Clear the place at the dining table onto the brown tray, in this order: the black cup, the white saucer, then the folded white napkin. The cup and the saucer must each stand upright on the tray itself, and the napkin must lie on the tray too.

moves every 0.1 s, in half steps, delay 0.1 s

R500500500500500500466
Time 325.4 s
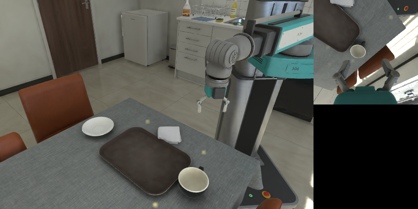C532 R545594395500600500600500507070e565545411

R501500487501504502500
R500500465500510504500
R498500440500516509500
R497498423501522513500
R496498417501524513500
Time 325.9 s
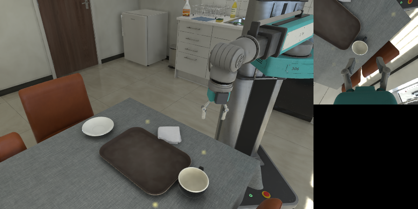C532 R544594385495600500600505497045e566545404

R498498420500522511500
R498498435500518509500
R499498452501514506500
R500498474500508504500
R500500489
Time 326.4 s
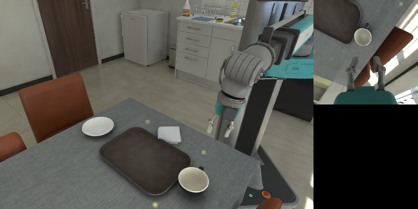C532 R544593367487599503597513480036e567545386

hold
R500500500
hold
R501502502
R501512502e500512500
R500524500e500524500
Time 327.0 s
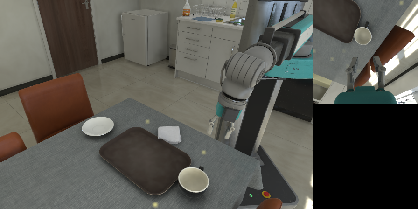C532 R544594367486599503597514480036e568545385

R500536500e499536498
R500546500e499542498
R500556500e497544499
R500558500e497544499
R500556500e499544498
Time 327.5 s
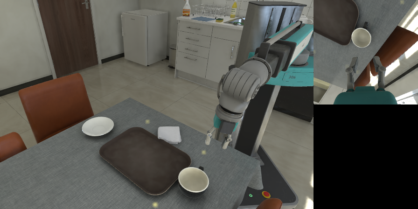C532 R544605367487599502597513480036e568555385

R500556500e499544498
R500556500e499544498
R500558500e500544500
R500556500e500544500
R500556500e500544500
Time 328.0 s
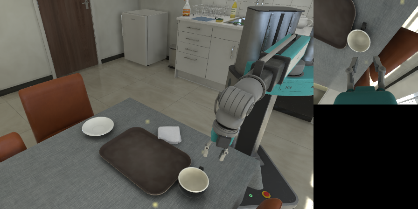C532 R544617367487599502597513480036e567567385

R500556500e500544500
R500554500e500544500
R500556500e500544500
R500556500e500544500
R500550500e502544499
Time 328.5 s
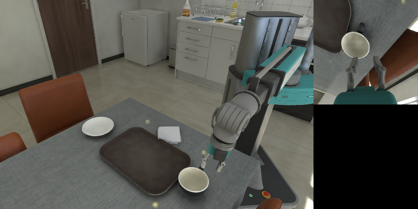C532 R544629367487599502597513480036e567580385

R500540500e502542499
R500524500e502526499
R500508500
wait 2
R500502500
R500512500e500514500
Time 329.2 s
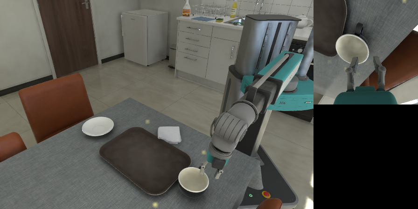C532 R544636367486599503597514480036e568588385

R500530500e500530500
R500544500e500542500
R500552500e500546500
R500550500e500544500
R500542500e502542499
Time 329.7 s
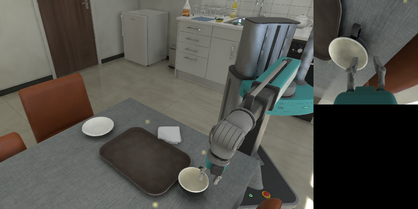C532 R544645367487599503597514480036e568596385

R500526500e502528499
hold
hold
hold
hold
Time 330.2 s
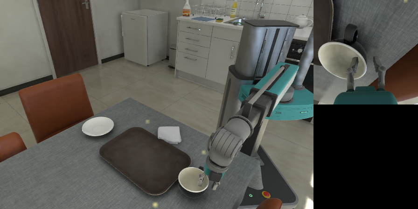C532 R544651367486599503597514480036e568602385

R500500500500500500464
hold
hold
hold
hold
hold
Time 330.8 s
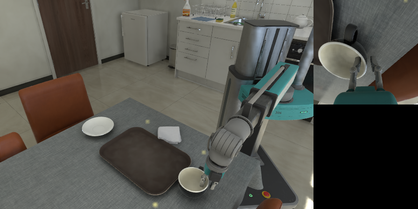C532 R544651367486599503597514480019e568602385

hold
hold
hold
hold
hold
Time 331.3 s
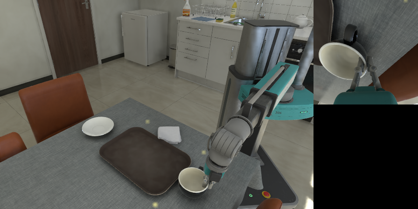C532 R544651367487599503597514480005e568602385

hold
R500496500
R500482500e502482499
R500466500e502466499
R500458500e502460499
R500462500e502464499
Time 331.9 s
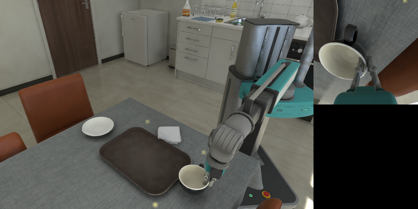C532 R544646367487599503597513480005e568599385

R501476502501500502500e502478499
Re502494499
R500500500
hold
hold
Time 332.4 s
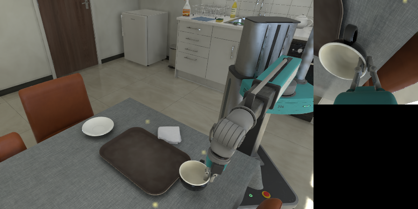C532 R544642367486599503597514480005e568593385

R498500501
R492500506500492500500
R481500512500484500500
R470500517501474502500
R463500520501468502500
R460498524501466502500
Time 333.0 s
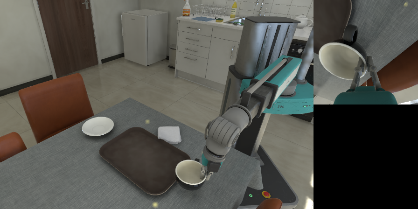C532 R540642369486599501599514492005e564594387

R460498524501466502500
R460500524501468502500
R459500522500468500500
R460498524500466500500
R460498524501466502500
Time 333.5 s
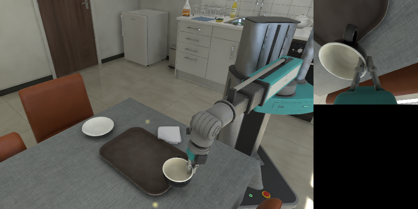C532 R529642376487599497596514523005e555594394

R460500524501466502500
R459500522501466502500
R462500523500466500500
R462500523500466500500
R460500524499466503500
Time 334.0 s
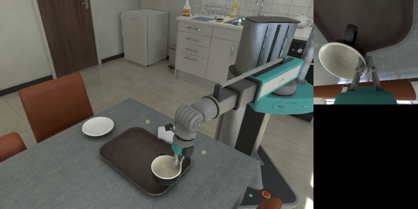C532 R518642382488599493584514553005e544593401

R460500524499468503500
R465498520500470500500
R469498518500474500500
R476500515500478500500
R483500512501484502500
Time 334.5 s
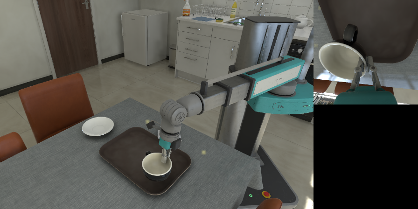C532 R508642388491599489564514575005e534593407

R490500507
R496498502498498501500
hold
hold
R502500499
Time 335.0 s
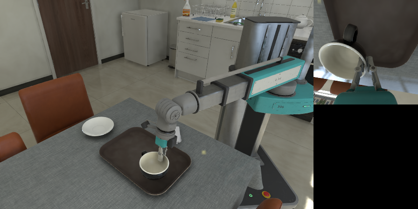C532 R505642390492599489558514580005e531594408

R500510500e500512500
R500526500e500528500
R500536500e500538500
R500534500e500538500
R500524500e500526500
hold
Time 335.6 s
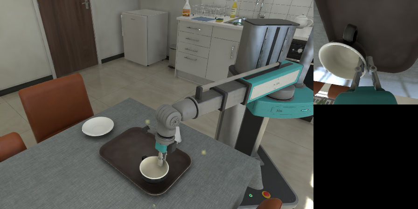C532 R505649390492599489558514580005e531600408

hold
hold
hold
R500500500500500500524
hold
